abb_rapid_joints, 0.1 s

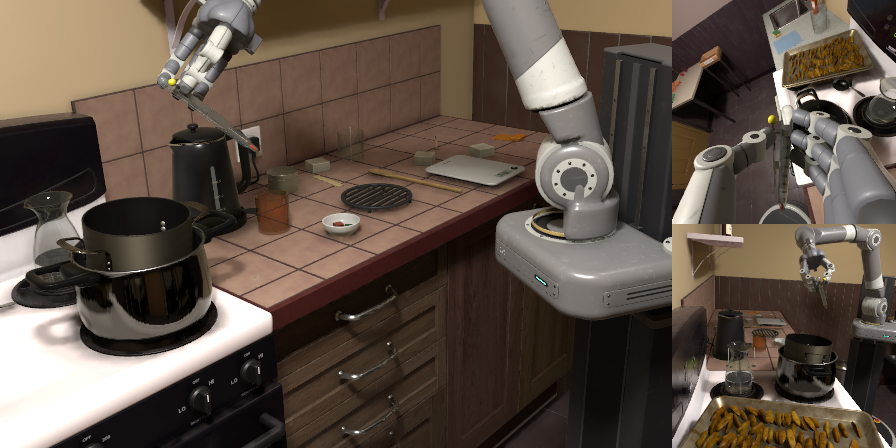R joints 32 17 -10 83 30 88 5, 652 -226 1327, 64 45 -62, 23 -89 -40, 18, tips 0 -23 175, 30 19 178, 0 19 178, -30 19 178. Torso joints 784. Base. Camera 776 1063 1575, -26 -89 -37, -96 29 -5
MoveAbsJ [32.3,16.8,-10.2,83.4,29.7,88.3,4.6], vmax, fine, tool0;
g_MoveTo 18.1;
Set_thumb [0.0,-22.7,175.2];
Set_index [30.3,18.5,178.0];
Set_middle [0.0,18.7,177.8];
Set_ring [-30.3,19.0,177.9];
Set_torso [784.1];
Set_base [0.0,0.0,0.0];

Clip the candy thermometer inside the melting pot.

MoveAbsJ [34.6,17.1,-8.1,86.2,36.5,88.2,-6.4], vmax, fine, tool0;
g_MoveTo 3.2;
Set_thumb [0.0,3.3,163.2];
Set_index [30.3,3.5,171.9];
Set_middle [0.0,3.7,171.8];
Set_ring [-30.3,4.0,171.9];
